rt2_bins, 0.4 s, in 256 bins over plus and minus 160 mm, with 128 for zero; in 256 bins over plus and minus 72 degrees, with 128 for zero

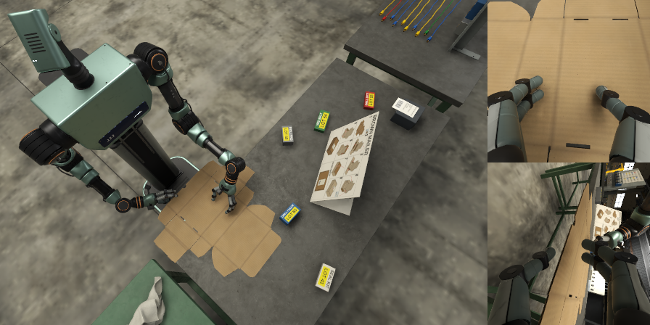R 281 -71 811, 51 79 -34, 18 29 94, 39, tips 0 -29 146, 12 27 146, -12 27 146. L 499 49 822, 7 -65 -76, -100 -2 -8, 80, tips 0 51 145, 12 -47 147, -12 -47 146. Base. Camera 860 -93 2093, -30 28 -91, 76 64 -6

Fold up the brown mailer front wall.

0 130 128 127 128 128 128 175 128 128 128 128 128 128 128 128 128 128 128 128 128 128 128 101 128 126 129 128 128 128 128 127 128 128 128 128
